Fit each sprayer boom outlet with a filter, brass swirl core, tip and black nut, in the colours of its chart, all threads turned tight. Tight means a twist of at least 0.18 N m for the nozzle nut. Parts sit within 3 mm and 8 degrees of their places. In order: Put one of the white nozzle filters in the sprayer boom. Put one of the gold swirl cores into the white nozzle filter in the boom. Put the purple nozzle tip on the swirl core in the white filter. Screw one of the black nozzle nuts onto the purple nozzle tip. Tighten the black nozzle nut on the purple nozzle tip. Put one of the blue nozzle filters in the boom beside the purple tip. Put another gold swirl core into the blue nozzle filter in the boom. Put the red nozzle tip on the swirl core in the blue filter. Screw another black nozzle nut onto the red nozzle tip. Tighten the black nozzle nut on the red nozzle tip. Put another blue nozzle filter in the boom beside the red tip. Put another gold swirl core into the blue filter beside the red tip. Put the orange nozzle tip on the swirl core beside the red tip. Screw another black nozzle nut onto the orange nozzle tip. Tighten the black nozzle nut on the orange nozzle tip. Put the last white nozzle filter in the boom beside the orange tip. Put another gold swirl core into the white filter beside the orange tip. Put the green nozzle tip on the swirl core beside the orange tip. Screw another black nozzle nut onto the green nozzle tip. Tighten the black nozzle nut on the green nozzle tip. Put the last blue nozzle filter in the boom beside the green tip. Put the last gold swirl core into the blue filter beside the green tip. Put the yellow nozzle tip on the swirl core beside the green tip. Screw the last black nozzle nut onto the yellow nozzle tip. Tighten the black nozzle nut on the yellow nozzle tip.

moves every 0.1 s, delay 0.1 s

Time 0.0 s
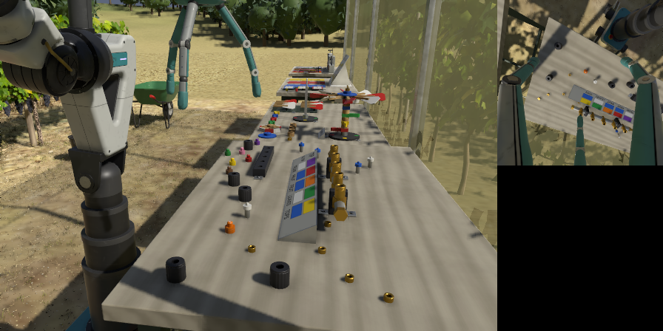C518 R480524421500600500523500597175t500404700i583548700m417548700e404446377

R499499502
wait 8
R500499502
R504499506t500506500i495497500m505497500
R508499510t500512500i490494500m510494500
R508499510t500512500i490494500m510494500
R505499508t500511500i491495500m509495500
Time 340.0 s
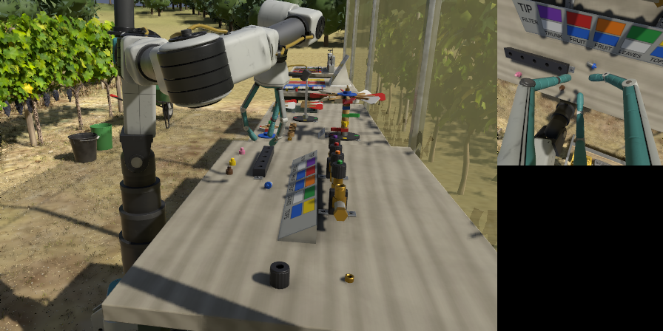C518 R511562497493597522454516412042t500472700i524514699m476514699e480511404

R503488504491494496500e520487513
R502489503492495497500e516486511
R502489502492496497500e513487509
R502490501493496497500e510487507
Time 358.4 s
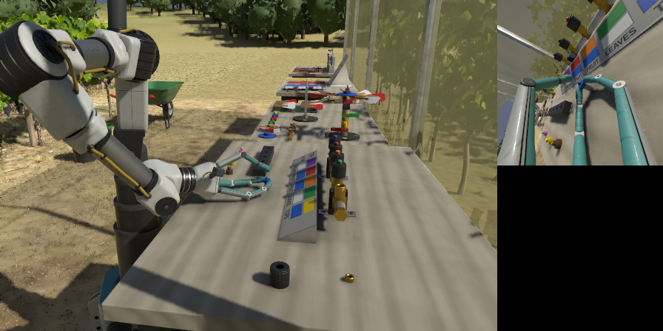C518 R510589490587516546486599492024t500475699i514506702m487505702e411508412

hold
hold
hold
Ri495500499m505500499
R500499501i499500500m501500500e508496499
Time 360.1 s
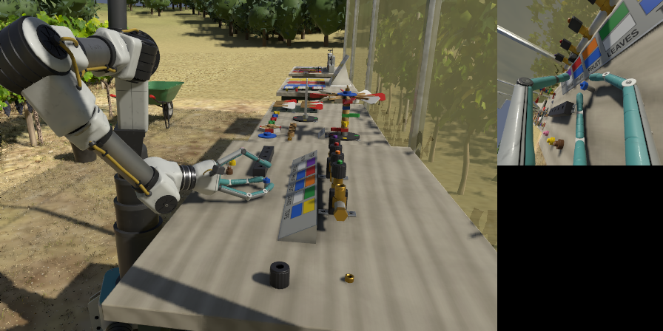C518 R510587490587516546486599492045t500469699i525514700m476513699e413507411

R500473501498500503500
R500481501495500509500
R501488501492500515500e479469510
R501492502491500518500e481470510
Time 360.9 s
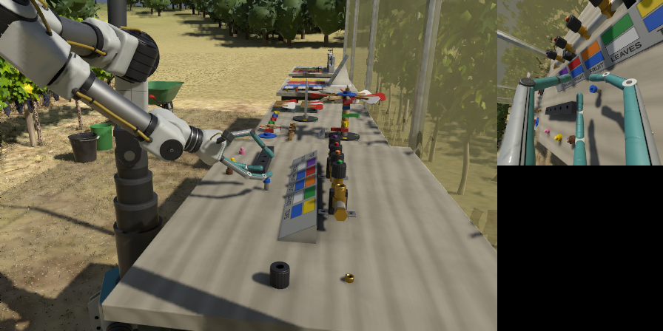C518 R511579489579545541460589478042t500473699i524514699m476513699e399491417

R501497504492500516500e540450506
R502499502492501514500e552441511
R502499503494501511500e558440517
R502499503495501509500e558442522
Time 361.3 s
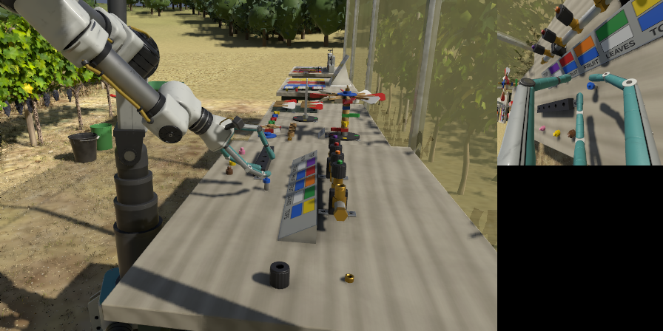C518 R510579489569563536445578471042t500473699i524514699m476513699e409475419

R501499504496500508500e556447527
R502499505495499509500e554451532
R502499506493499513500e551452539
R503499506491500516500e543457540
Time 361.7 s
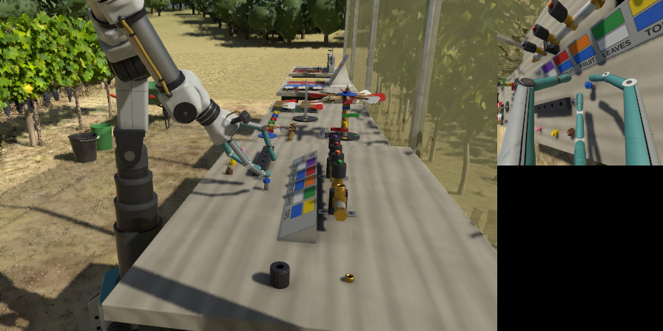C518 R511580489562571532437570467042t500473699i524514699m476513699e428456429

R503499506490500519500e535465538
R504498506490500519500e528472534
R504498505490500520500e526479530
R504498504490500520500e526485526
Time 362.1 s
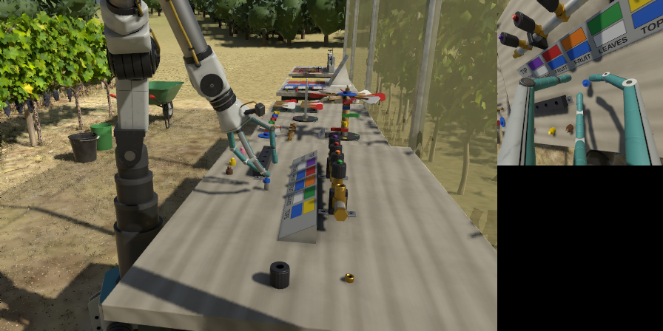C518 R511581490546586523424551460042t500473699i524514699m476513699e442441443

R505498504490500520500e526492520
R504499504490500519500e528498514
R504499504489500519500e530503510
R505500504489500520500e533508507
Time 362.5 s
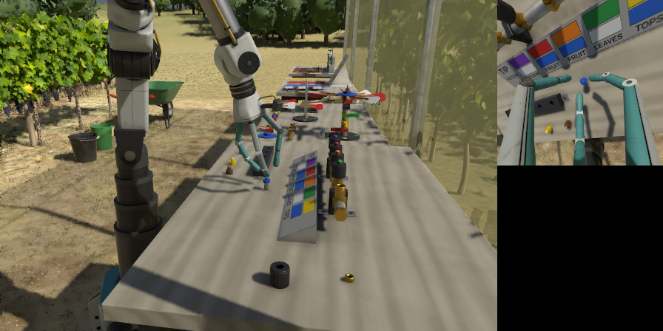C518 R511581490525596513415528455042t500473699i524514699m476513699e451436453

R505500504489500520500e536512505
R505500504491500518500e535514504
R502499503494500512500e524511501
R500499502
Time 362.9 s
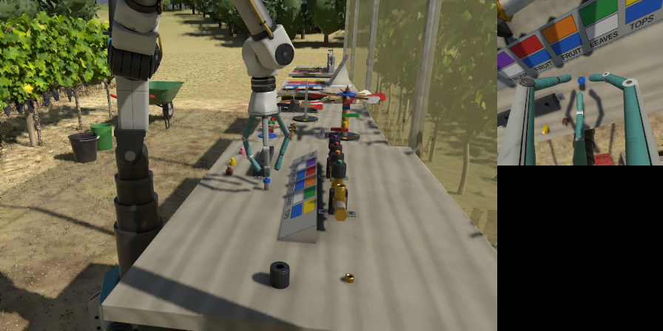C518 R512582490504600502412504453042t500473699i524514699m476513699e463438456

hold
hold
hold
hold
Re499509487
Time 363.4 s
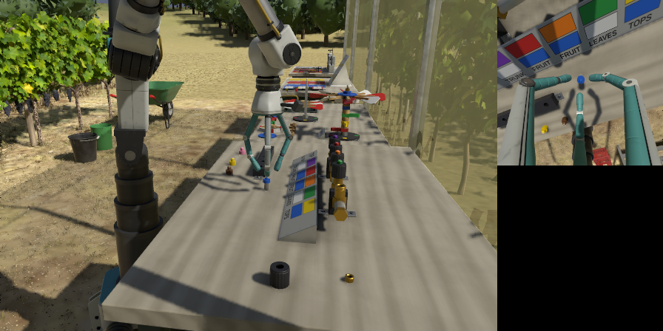C518 R512582490500600500412500453042t500473699i524514699m476513699e466440457

Re498519474
Re495528462
Re495535457
Re494541455
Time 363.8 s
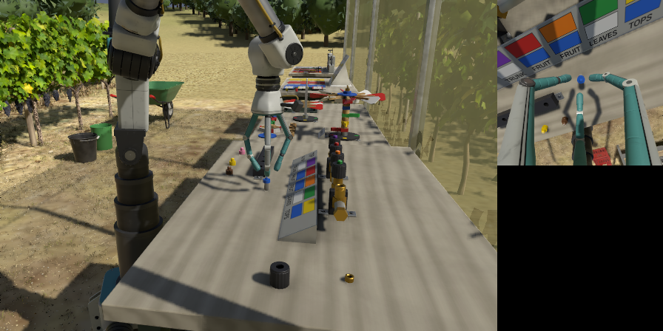C518 R512582490500600500412500453042t500473699i524514699m476513699e465443451

Re495545456
Re495549457
Re495553459
Re495556462
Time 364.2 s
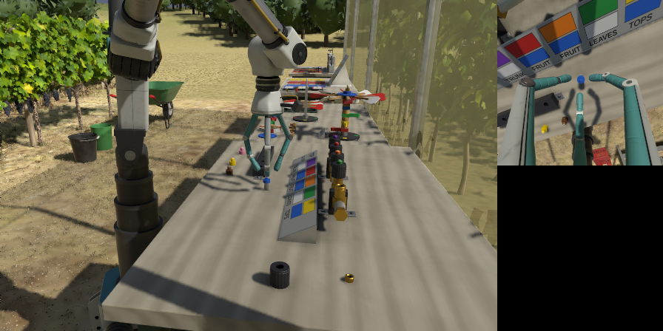C518 R512582490500600500412500453042t500473699i524514699m476513699e463456437

Re496559466
Re496561469
Re497562473
Re498561478
